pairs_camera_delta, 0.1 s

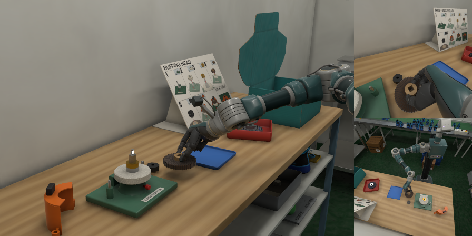R 12 111 1226, -57 81 13, -17 -28 94, 19, tips 15 24 124, 15 70 125, 7 44 65, -10 41 57, -21 41 52. Base. Camera 538, 1 -96 -29

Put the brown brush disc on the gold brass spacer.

position x=-10 y=-42 z=-24 grip=-15 thumb thumb_x=+1 thumb_y=+9 thumb_z=-1 index index_x=+1 index_y=-9 index_z=-1 middle middle_x=+0 middle_y=+0 middle_z=+0 ring ring_x=+0 ring_y=+1 ring_z=-1 little little_x=+0 little_y=+0 little_z=+0 | base forward=+0 left=+0 turn_left=+0.0
